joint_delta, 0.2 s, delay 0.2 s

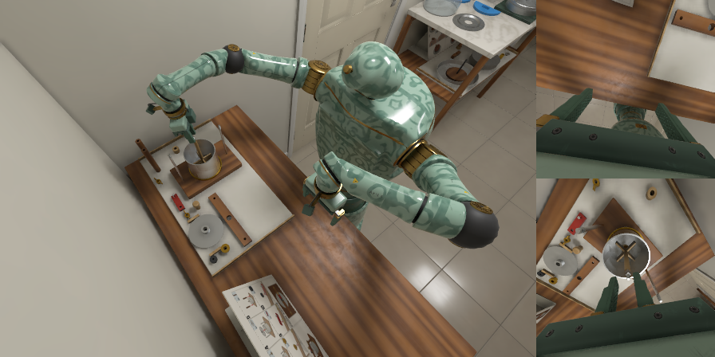R joints 120 41 -97 62 157 -136 106, 571 -334 252, -10 6 -99, -53 -85 0, 27. L joints 142 36 -110 115 154 -100 103, 399 139 248, -1 0 -100, 1 -100 0, 110. Torso joints 285. Base. Camera 709 316 1004, -28 -40 -87, -80 61 -2

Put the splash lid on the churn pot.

R452422563524328602429509 L501500500501500500500500 B500500500
